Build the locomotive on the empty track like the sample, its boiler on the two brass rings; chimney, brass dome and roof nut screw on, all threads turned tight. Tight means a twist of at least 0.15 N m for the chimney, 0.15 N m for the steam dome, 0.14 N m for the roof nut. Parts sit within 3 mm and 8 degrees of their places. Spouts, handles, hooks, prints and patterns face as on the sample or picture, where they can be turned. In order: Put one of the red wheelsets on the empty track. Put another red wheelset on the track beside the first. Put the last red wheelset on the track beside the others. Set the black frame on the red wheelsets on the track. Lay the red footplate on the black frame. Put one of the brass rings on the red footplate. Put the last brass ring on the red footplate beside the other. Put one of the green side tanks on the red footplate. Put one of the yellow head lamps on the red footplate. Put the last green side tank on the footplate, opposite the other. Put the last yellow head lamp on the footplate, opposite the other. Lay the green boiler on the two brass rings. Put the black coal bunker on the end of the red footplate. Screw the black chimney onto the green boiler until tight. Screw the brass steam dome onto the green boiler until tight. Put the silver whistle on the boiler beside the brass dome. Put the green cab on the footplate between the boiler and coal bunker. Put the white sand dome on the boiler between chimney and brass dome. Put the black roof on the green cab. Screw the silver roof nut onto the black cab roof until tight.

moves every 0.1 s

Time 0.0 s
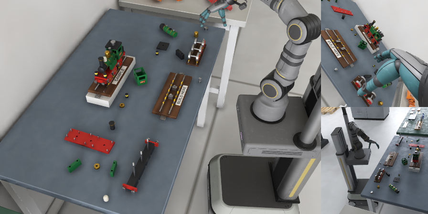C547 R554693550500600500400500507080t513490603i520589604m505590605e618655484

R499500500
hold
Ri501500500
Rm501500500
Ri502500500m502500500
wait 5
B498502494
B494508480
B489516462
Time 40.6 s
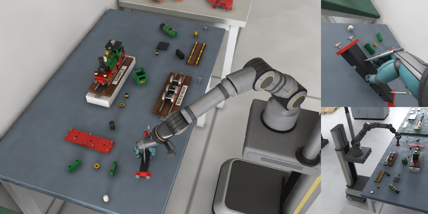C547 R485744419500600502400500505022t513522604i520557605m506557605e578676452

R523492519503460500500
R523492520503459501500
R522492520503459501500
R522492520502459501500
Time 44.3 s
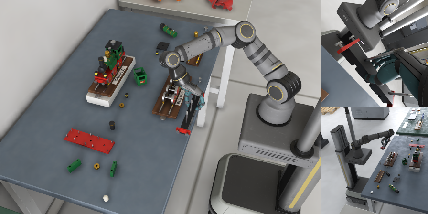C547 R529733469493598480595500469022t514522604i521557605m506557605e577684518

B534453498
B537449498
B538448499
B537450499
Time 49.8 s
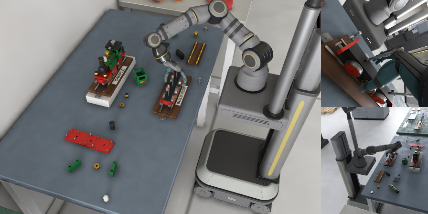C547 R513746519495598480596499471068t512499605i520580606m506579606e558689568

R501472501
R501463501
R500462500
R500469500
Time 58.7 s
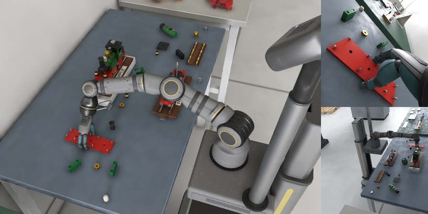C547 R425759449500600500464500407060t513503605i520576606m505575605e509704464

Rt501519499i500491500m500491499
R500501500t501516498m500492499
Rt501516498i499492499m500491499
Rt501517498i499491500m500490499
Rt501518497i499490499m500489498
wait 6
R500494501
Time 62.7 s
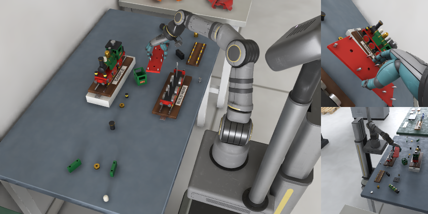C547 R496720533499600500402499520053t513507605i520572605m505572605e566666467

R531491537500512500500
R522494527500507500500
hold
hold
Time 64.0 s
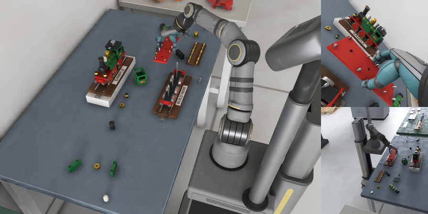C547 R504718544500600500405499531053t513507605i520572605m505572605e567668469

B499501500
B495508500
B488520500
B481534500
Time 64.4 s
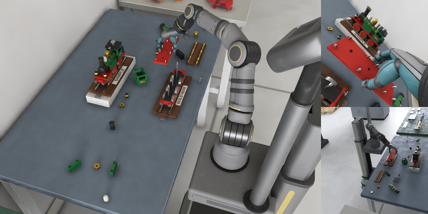C547 R505718542500600500405500531053t513507605i520572605m505572605e568668465

B475543499
B473547499
B474543500
B480534500
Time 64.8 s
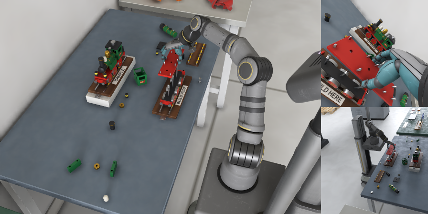C547 R510717519500600501405499531053t513507605i520572605m505572605e573668445

B487521500
hold
hold
hold
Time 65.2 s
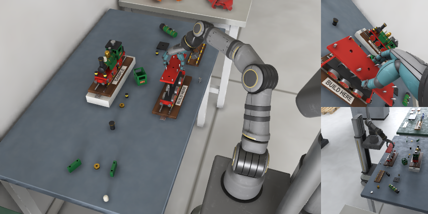C547 R511718513500600501405499531053t513507605i520572605m505572605e574668438

hold
hold
R500502499501500500500
R500506499503500499500
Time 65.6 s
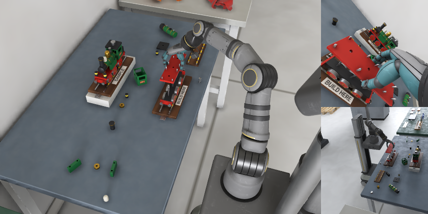C547 R511718513500600501405499531053t513507605i520572605m505572605e574668439

R499508498504500499500
R499509498504500499500
R499508499
R499507499
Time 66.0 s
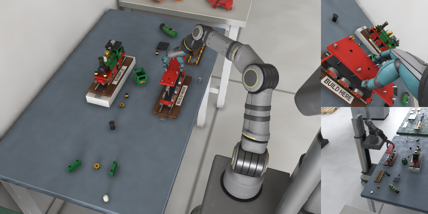C547 R511721513500600504405499531053t513507605i520572605m505572605e574667437

R500508500
R500510500
R500511500
R499511499
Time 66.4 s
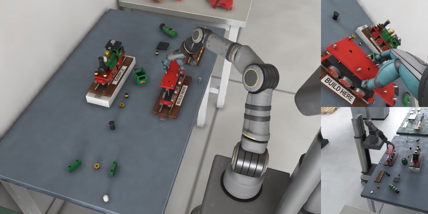C547 R511724513501600505405499531053t513507605i520572605m505572605e575667438

R499508500
hold
hold
hold
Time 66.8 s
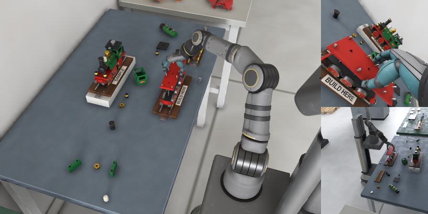C547 R511726513501600505405499531053t513507605i520572605m505572605e575668438

hold
R500500499502500500500
R500501499
R500502499502500500500
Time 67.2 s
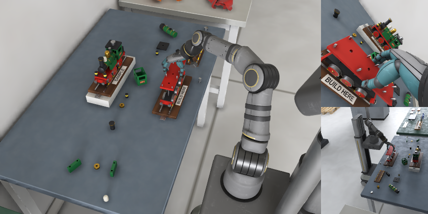C547 R511727513501600506405499531053t513507605i520572605m505572605e575667438

R499503500
R499504500
R499504500
R500503500
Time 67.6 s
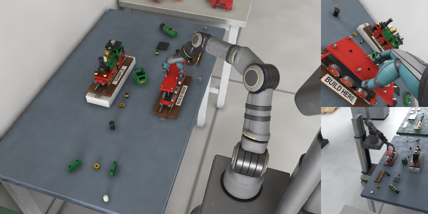C547 R511728513501600507405498531053t513507605i520572605m505572605e575667438

hold
hold
hold
R499503500
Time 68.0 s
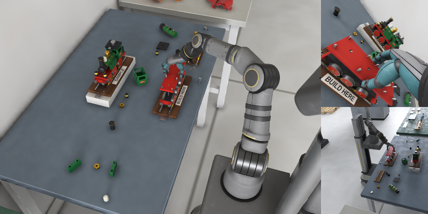C547 R511729513501600507405498531053t513507605i520572605m505572605e575668438

R499507500499500500500i499491500m500489497
R500512500
R500514500
R500515500
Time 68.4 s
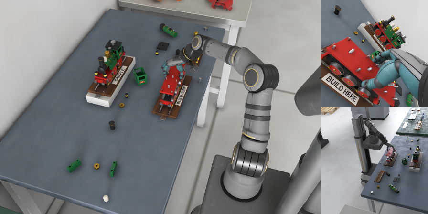C547 R511732513500600506405499531053t513506605i520572606m505572604e575668439

R499516500
R499516499
R500516500
R500516500
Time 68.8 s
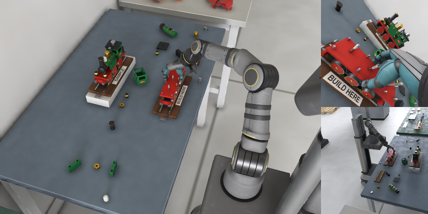C547 R511737513500600506405499531053t513506605i520572606m505572604e576670440

R500516500
R499514500
R499512499
hold
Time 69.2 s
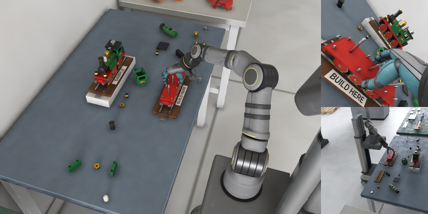C547 R511742513500600506405499531053t513506605i520572606m505572604e576671442

hold
hold
hold
R500500500t501516499i499494500m500492498
Rt500505500i500498500m500497500
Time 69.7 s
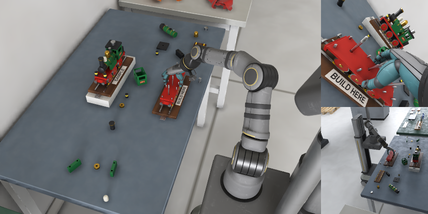C547 R511743513500600506405499531053t513506605i519572606m505572604e576671442

R500499500t500499500i500501500m500501500
Rt500499500i500501500m500501500
Rt500498500i500502500m500502500
Rt500498500i500502500m500502500
Rt500496500i500504500m500504500
Ri500502500
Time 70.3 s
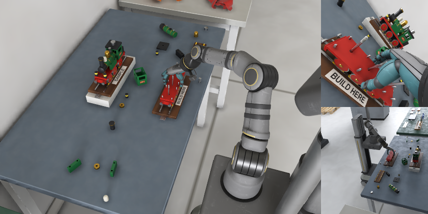C547 R511743513500600506405499531060t513503605i520576606m505576605e576671442

Ri500502500
hold
R499498500
R499489500
R499477500
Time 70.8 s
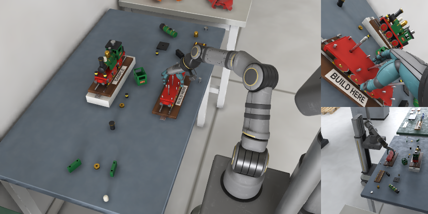C547 R511742513500600506405499531064t513500605i520577606m505578605e576671442

R499464499
R498455497
R492453489m500500501
R483457479
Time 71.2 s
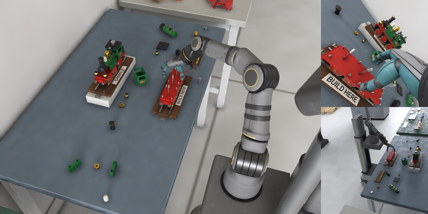C547 R511730512500600506405499531065t513500605i520577606m505578605e575667438

R472473465499500500500
R463490455
R458505448
R456513445499500500500
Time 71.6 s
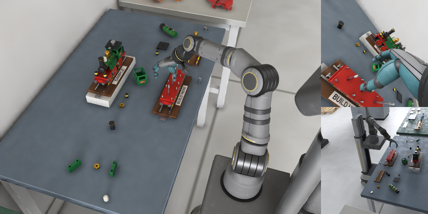C547 R501724500500600506405499531065t513500605i520577606m505578606e571662429

R455516443
R455517443498500500500
R455517443
R455517443
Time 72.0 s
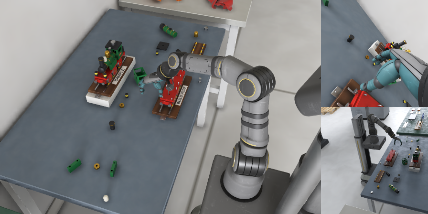C547 R486729481501600504405499531065t513500605i520577606m505578606e566659422

R455517443
R455517443499500500500
R455517442
R455517443498500501500
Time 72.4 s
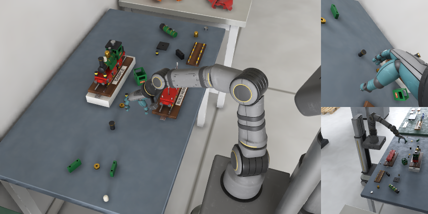C547 R472735463501600503405500531065t513500605i520577606m505578606e560659419

R455517443
R455517443
R455516442499501500500
R454517442
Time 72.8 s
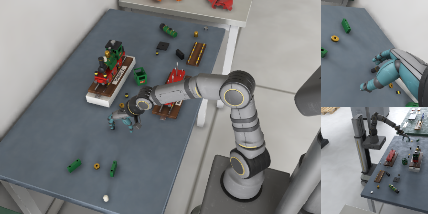C547 R458740445500600502405500531065t513500605i520577606m505578606e551660417

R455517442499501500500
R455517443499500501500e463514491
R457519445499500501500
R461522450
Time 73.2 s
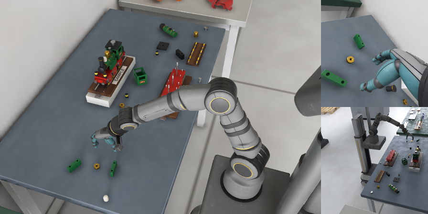C547 R444746427501600501405500532065t513500605i520577606m505578606e539664414

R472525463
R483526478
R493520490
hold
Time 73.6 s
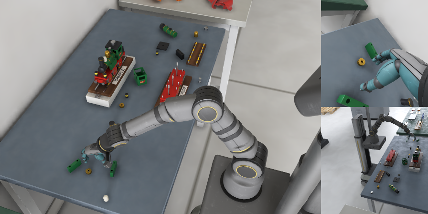C547 R437753418500600501405500532065t513500605i520577606m505578606e531669411

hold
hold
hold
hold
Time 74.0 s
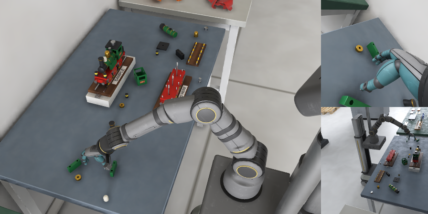C547 R436755417500600501405500532065t513500605i520577606m505578606e530669411

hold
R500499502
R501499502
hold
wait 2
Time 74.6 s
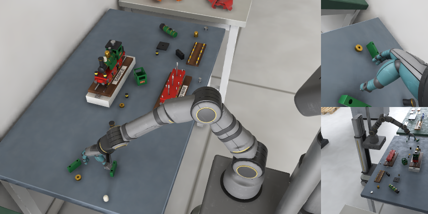C547 R437755418500600501405500532065t513500605i520577606m505578606e530669411

R496492498500499500500t500502500i500499500m500498500
R491485494500497500500t500507500i500494500m500492500
R480483486499491500500t500511500i500490500m500488500
R471487479499484500500t500511500i500490500m500488500
